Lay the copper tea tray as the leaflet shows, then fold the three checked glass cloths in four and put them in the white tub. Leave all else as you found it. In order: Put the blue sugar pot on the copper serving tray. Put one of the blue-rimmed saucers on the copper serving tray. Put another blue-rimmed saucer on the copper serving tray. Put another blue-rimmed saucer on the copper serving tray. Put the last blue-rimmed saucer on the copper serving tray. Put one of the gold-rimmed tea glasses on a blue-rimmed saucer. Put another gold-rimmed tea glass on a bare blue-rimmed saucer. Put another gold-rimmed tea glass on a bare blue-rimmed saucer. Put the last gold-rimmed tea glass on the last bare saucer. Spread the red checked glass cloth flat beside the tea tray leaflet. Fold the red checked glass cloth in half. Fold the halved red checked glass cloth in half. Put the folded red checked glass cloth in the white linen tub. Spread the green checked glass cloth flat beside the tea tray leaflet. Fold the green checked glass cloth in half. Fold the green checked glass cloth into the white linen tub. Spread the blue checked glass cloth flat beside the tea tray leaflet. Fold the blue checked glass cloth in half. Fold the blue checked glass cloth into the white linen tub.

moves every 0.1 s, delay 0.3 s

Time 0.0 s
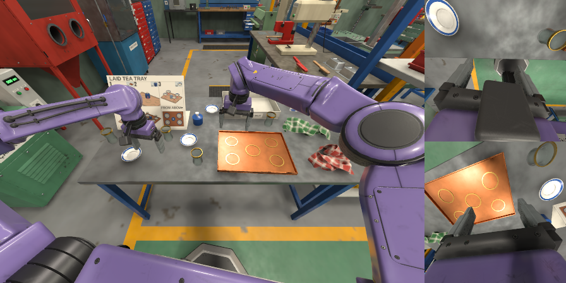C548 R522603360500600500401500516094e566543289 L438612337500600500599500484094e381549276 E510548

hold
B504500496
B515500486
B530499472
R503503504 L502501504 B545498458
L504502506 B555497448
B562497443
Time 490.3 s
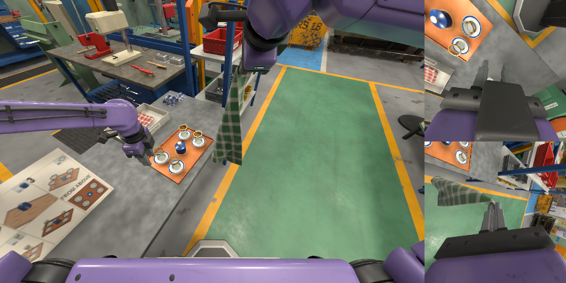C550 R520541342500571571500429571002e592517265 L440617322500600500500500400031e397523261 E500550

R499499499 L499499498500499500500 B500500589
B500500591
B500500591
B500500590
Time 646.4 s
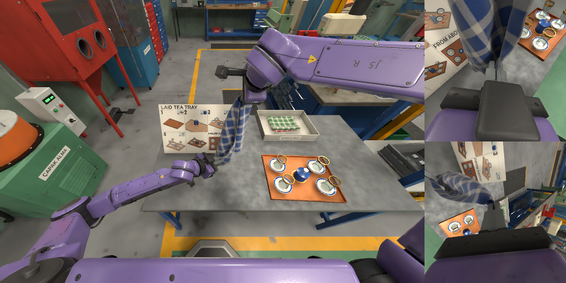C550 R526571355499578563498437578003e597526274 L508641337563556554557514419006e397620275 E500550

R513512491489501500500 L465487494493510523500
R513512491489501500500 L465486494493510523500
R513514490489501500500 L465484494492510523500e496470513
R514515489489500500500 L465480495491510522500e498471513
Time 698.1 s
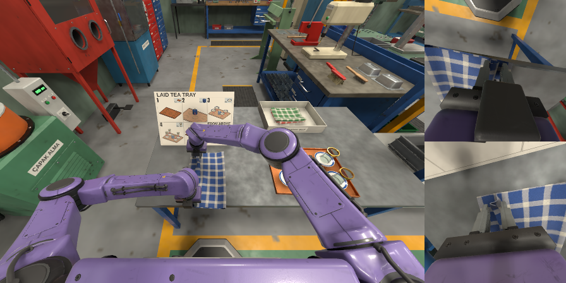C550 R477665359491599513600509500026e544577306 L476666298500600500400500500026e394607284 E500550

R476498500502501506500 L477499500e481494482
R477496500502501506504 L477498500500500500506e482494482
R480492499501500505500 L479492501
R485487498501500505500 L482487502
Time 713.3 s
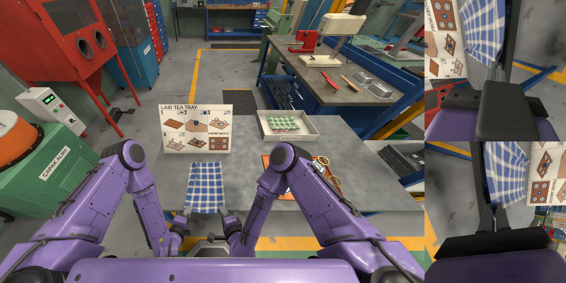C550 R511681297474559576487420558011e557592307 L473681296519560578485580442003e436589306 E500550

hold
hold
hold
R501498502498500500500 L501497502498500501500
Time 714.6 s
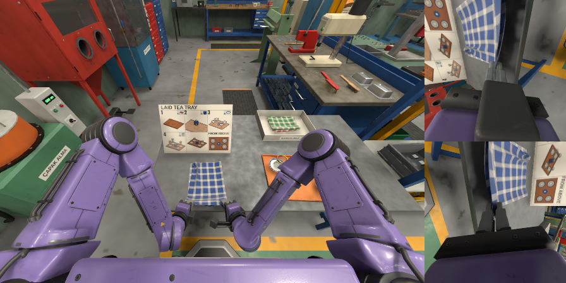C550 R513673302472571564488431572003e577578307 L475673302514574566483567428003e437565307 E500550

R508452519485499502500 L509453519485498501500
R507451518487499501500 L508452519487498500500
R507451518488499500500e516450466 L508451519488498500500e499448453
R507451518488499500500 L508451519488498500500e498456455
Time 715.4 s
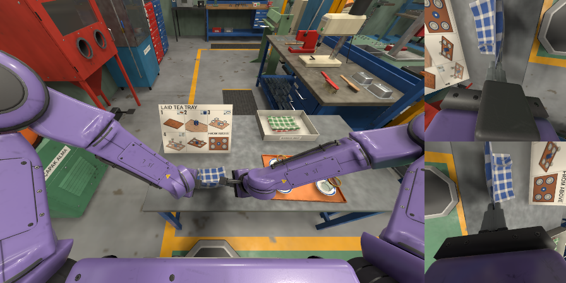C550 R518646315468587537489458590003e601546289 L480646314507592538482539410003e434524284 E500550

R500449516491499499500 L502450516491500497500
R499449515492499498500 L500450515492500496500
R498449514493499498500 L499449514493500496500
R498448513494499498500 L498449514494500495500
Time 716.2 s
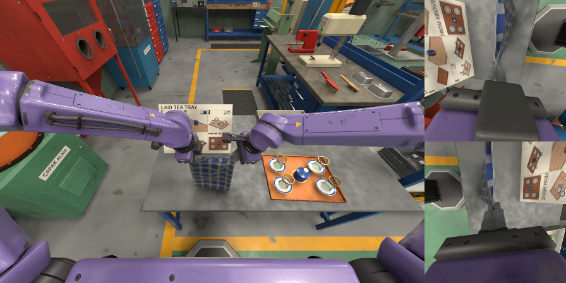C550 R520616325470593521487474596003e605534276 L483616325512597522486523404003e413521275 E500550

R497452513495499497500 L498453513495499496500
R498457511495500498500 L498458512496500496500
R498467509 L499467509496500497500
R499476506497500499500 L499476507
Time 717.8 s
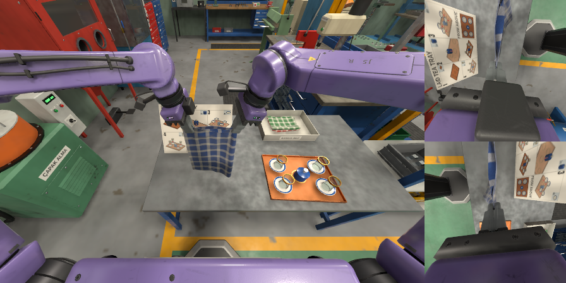C550 R518587333475596511485485598003e598528275 L481588333521597512488515402003e406523272 E500550

hold
hold
hold
hold
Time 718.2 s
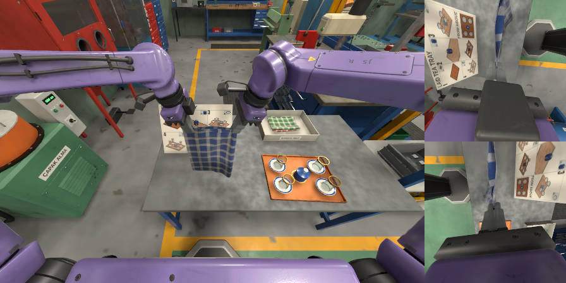C550 R518587333475596511485485598003e598528275 L481588333521597512488515402003e406523272 E500550

hold
hold
hold
hold
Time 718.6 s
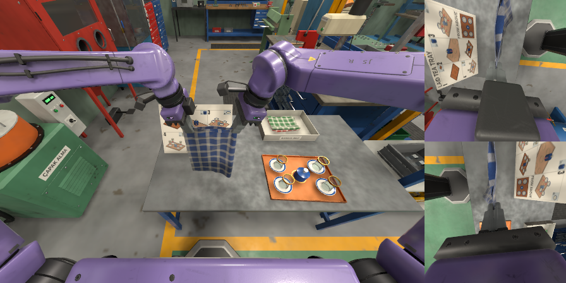C550 R518587333475596511485485598003e598528275 L481588333521597512488515402003e406523272 E500550

B500500498
B500500493
B500500485
B500500476
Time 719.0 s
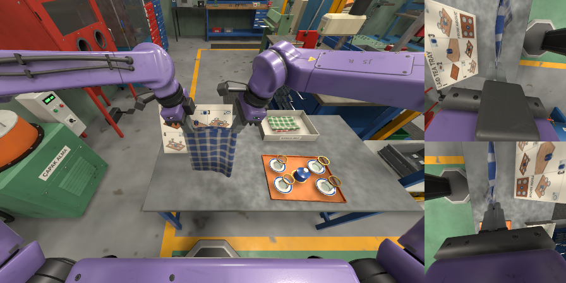C550 R518587333475596511485485598003e598528275 L481588333521597512488515402003e406523272 E500550

B500500468
R502500500 L502500500 B500500461
B500500453
B500500446
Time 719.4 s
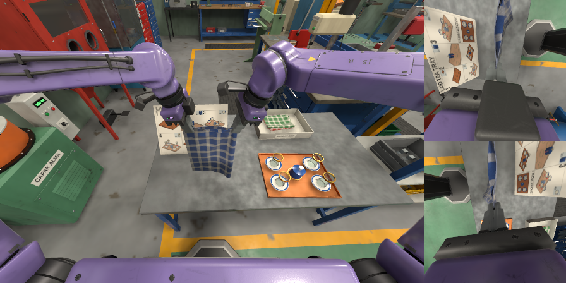C550 R518587333475596511485485598003e598528275 L481588333521597513488515402003e407523272 E500550

R501500499500501500500 B500500440
B500500434
L501499499500501500500 B500500428
B500500423
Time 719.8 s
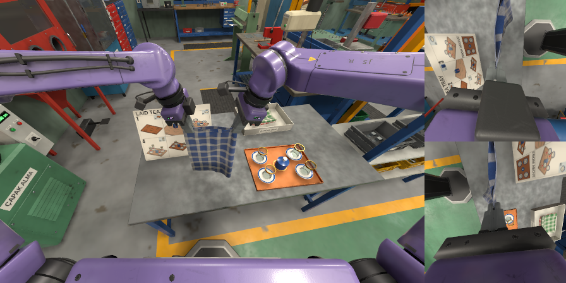C550 R518587333475596511485485598003e598528275 L481588333521597512489515402003e407523272 E500550

R501500500 B500500420
R501500500 L501500500 B500500417
B500500414
B500500411
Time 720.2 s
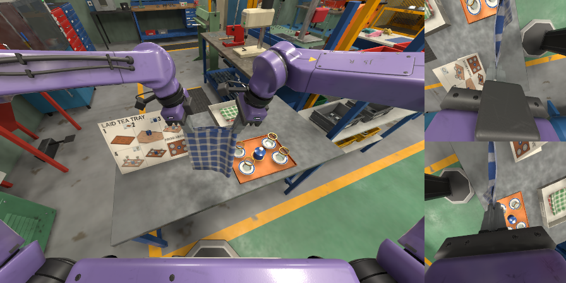C550 R518588333475596511486485598003e597528278 L481588333521597512488515402003e405523269 E500550

R501499499 B500500409
B500500409
B500500410
B500500411
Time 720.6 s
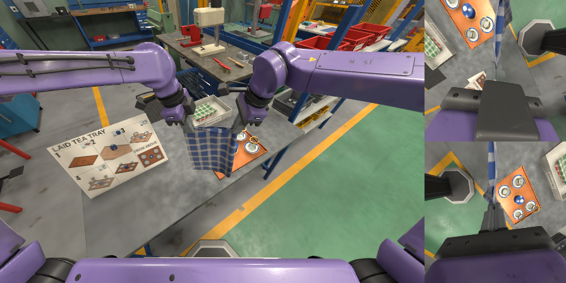C550 R519588333475596511486485598003e596528278 L481588333521597512488515402003e405523269 E500550

B500500413
B500500416
B500500419
B500500423
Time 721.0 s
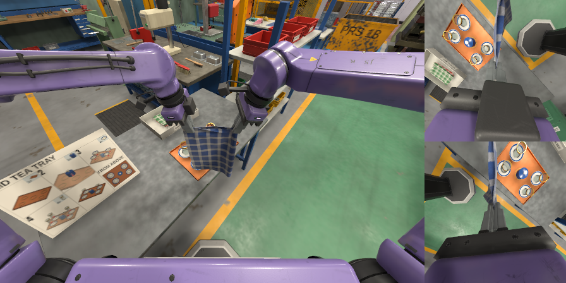C550 R519587333475596511486485598003e596528278 L481588333521597512488515402003e405523269 E500550

B500500428
B500500434
R499500500 B500500439
B500500446
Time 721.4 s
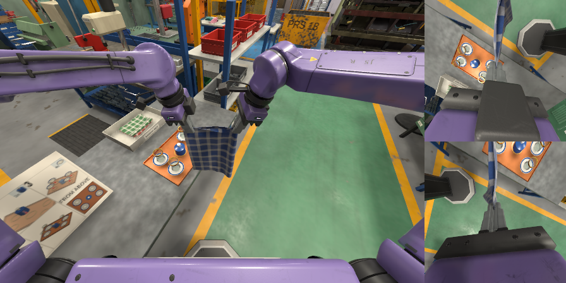C550 R519587333475596511486485598003e597528277 L481588333521597512488515402003e405523270 E500550

L499499499 B500500453
R499500500 B500500461
B500500468
L498500499 B500500476
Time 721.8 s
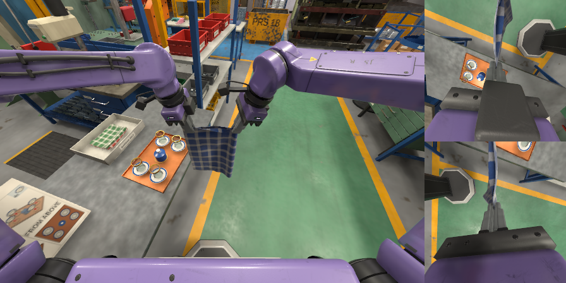C550 R519587333475596511486485598003e597528277 L481588333521597512488515402003e405523271 E500550

R498500500 B500500484
L498500500 B500500492
B504500498
B512500501
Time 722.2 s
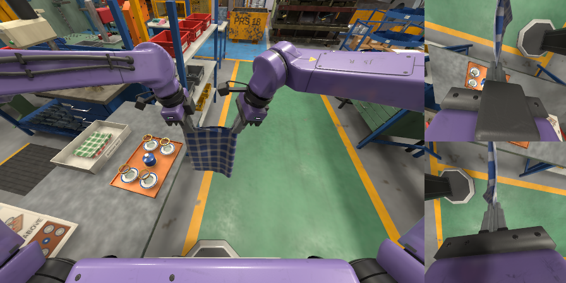C550 R518588333475596511486485598003e598528276 L481587333521597512488515402003e406523271 E500550

B524500501
B535500501
B545500500
B554500500
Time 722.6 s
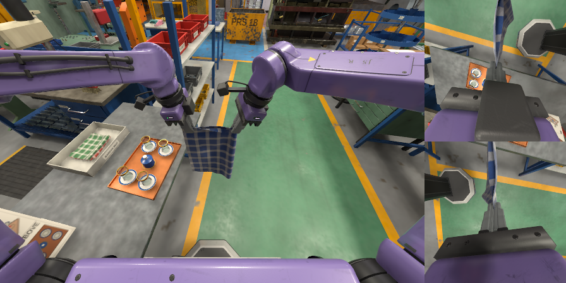C550 R518587333475596512486484598003e598528276 L481587333521597513488516402003e406523272 E500550

B561500500
B566500501
B570500501
B573500501
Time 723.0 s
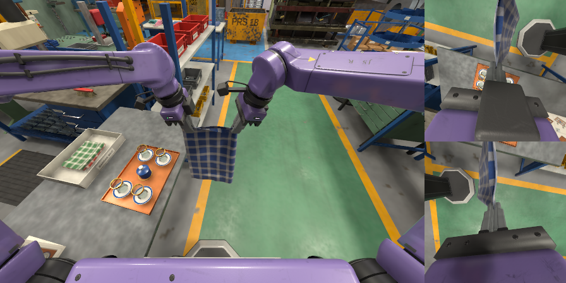C550 R518588333475596512486485598003e598528276 L481587333521597512488515402003e406523272 E500550

R500500501 B573500500
B571500500
B568500500
B563500501
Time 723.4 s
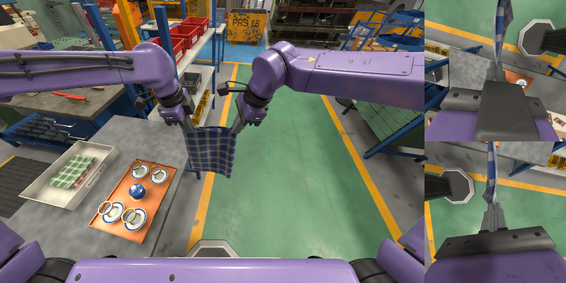C550 R518587333475596512486485598003e598528272 L481587333521597512488515402003e406523268 E500550

B556500501
B548500500
B539500500
B529500500
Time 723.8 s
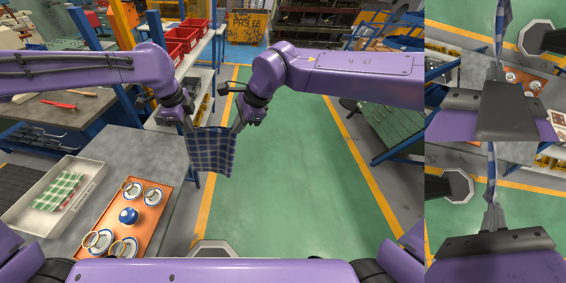C550 R518588333475596511486485598003e598527272 L481588332521597512488515402003e406523268 E500550

B517500500
B507500501
B502500505
B504500512
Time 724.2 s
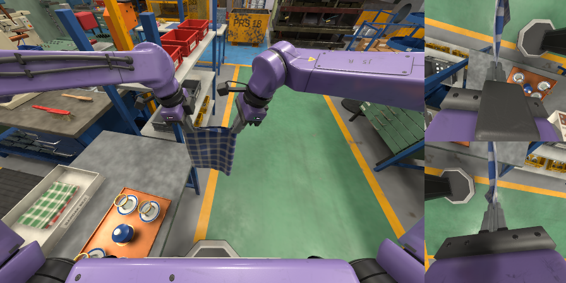C551 R518588332475596511486485598003e598527273 L481588332521597512488515402003e406523270 E500550

B507500521
R499501503 B510500530
L498502504 B513500538
R498501502 B516501545
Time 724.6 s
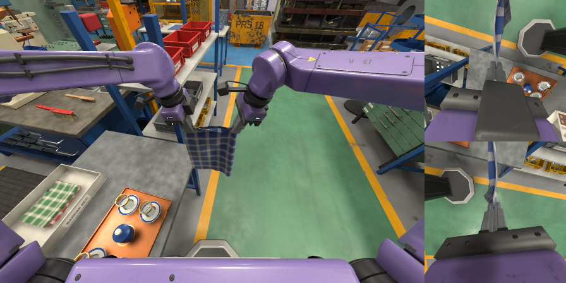C550 R518587333475596512486484598003e598528276 L481587333521597513488516402003e406523273 E500550

L498500499500499500500 B519501552
B520501559
R498500500500499500500 B523501564
R499500501 L499500501 B524502570
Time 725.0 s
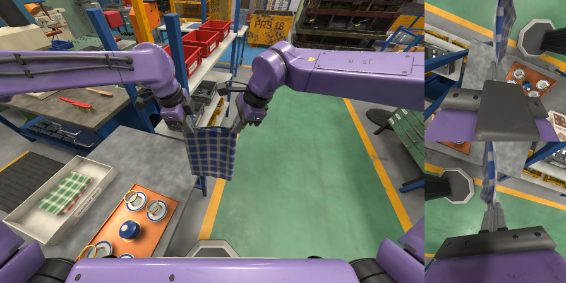C550 R518588333475596511486485598003e599528272 L481588332521597512488515402003e407523272 E500550

B527502575
L498500501 B528502580
B529502582
B530503586
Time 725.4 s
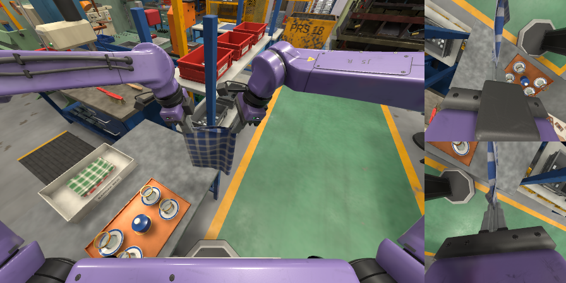C550 R518588333475596511486485598003e599528272 L481588332521597512488515402003e407523273 E500550

B531503588
B532503589
R499500500 B531503588
B531503589
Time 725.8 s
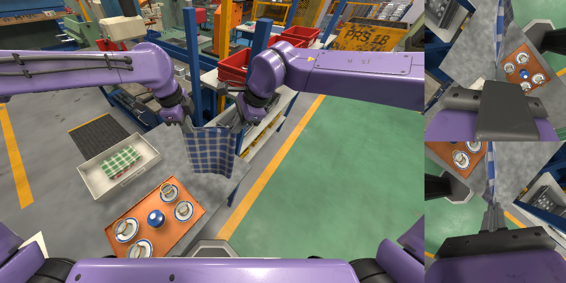C550 R518588333475596511485485598003e597528275 L480588332521597512488515402003e406523271 E500550

B531503588
B531503586
B530503583
B528503580
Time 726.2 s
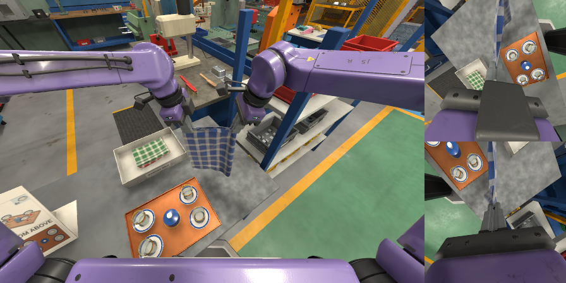C550 R518588333475596511485485598003e599528271 L480588332521597512488515402003e407523272 E500550

B527502575
B525502571
B523502566
B521502562
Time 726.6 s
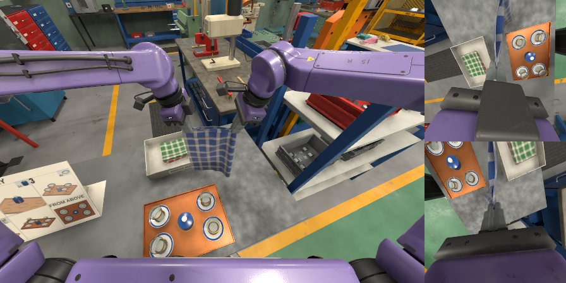C550 R518588333475596511485485598003e599528271 L480588332521597512488515402003e407523272 E500550

B519502554
B517502548
R501500499 L501500499 B514501540
B511501533
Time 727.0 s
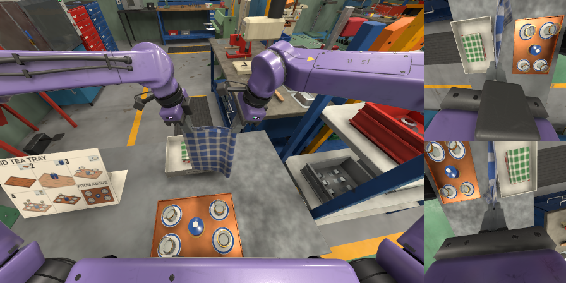C550 R518588333475596511485485598003e599528273 L481588332521597512488515402003e407523272 E500550

B508501525
R502499498 L502499499 B506501518
R502499499 L502499499 B503501509
hold
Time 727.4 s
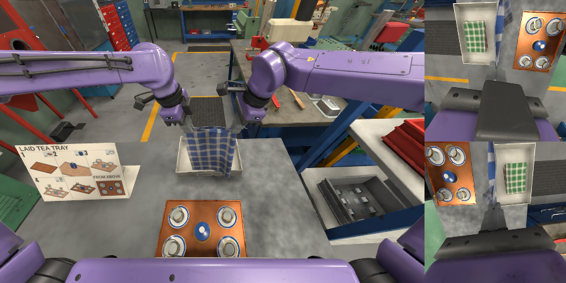C550 R518588333475596511485485598003e598528274 L481588332521597512488515402003e407523272 E500550

hold
hold
hold
hold
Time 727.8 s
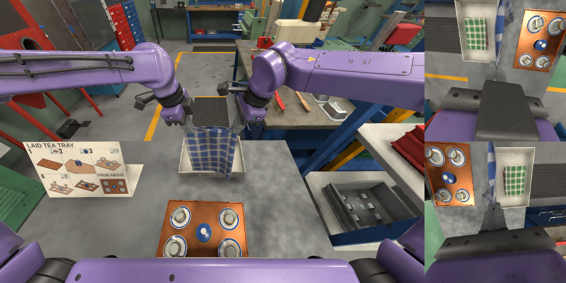C550 R518588333475596511485485598003e598528275 L481588332521597512488515402003e406523271 E500550

hold
hold
hold
B500500500
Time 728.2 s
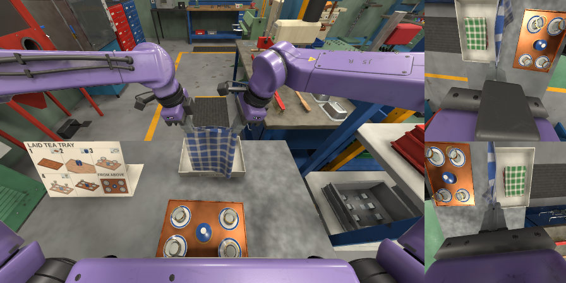C550 R518587333475596511485485598003e598528275 L481588333521597512488515402003e406523272 E500550

hold
hold
hold
hold
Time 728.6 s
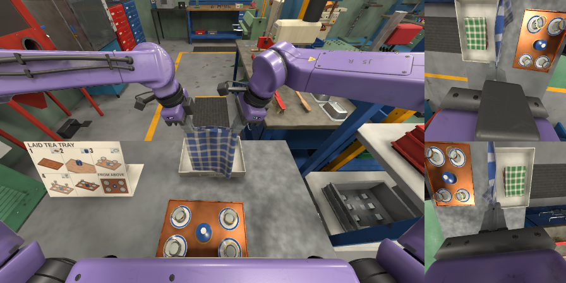C550 R518587333475596511485485598003e598528275 L481587333521597512488515402003e406523272 E500550

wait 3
R500500504501500500500 L500500504501500500500
R500501509502500500500 L500501509502500500500
R501502518503500500500 L500502518503500500500
R501503526505500500500 L501503526505500500500
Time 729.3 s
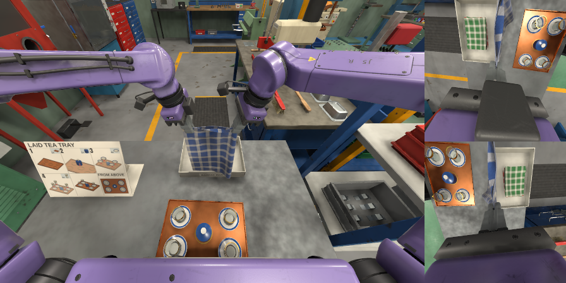C550 R518587333475596511485485598003e598528275 L481588333521597512488515402003e406523272 E500550

R501505535506500500500 L501504535506499500500
R501505542508500500500 L501505542508499500500
R502506547509500499500 L501505546509499500500
R502506549510499499500 L501505548510500500500
